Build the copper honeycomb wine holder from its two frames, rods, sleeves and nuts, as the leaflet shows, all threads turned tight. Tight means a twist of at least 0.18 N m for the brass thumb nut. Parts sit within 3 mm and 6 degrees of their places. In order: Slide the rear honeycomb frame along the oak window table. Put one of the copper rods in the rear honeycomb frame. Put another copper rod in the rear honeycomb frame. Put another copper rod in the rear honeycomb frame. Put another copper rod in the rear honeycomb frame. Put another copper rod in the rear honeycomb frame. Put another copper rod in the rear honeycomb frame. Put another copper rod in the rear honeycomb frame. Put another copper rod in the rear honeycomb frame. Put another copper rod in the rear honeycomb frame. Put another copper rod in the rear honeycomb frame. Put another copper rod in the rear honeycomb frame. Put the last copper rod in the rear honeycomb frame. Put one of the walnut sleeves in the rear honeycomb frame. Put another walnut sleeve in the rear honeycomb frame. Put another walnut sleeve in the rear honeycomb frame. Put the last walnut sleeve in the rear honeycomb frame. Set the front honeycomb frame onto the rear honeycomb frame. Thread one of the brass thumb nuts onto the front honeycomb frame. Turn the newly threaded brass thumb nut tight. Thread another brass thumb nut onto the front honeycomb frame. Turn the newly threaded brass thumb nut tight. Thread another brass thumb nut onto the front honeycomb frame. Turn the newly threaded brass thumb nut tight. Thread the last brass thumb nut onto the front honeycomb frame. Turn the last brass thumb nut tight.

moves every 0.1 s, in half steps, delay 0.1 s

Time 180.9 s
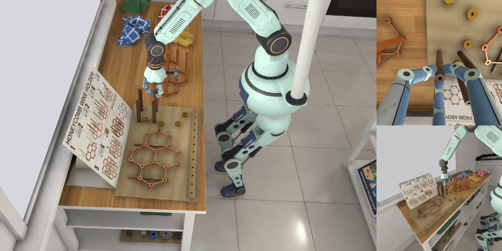C550 R471770524500600500451500413013t500487646i513508646m487508646e533647542

R500436502
R501416508
R504406519
R510406535
R514414552
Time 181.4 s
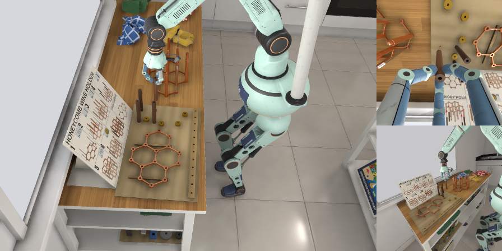C550 R471749527500600500451500413013t500487646i513508646m487508646e544638546

R516426570
R518444583
R521460593
R524472600
R524482604
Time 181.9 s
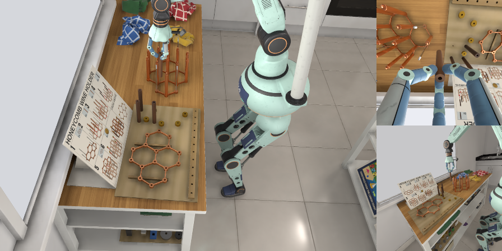C550 R477733548500600500451500413013t500487646i513508646m487508646e556631555

R524490602
R524492604
R526494604
R524492602
R524492602
